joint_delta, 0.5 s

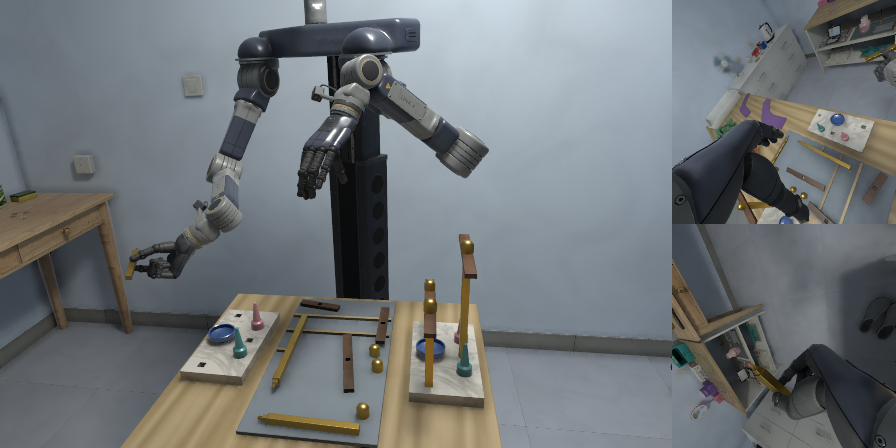R joints -8 36 -55 56 -29 -79 -102, 610 -78 148, 93 -37 6, -4 -25 -97, 2, tips 16 34 124, 16 59 126, 6 44 66, -10 42 58, -22 41 53. L joints 92 60 -64 129 63 -94 20, 373 329 347, 0 0 -100, -100 0 0, 96, tips 15 12 123, 21 -106 124, 4 -106 125, -13 -107 122, -28 -104 102. Torso joints 667. Base. Camera 1044 996 605, -68 -65 -34, -67 74 -5

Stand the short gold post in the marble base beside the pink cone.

R472498436510481466355498t501507498i501492497m500500500r500500500l501500500 B500500500
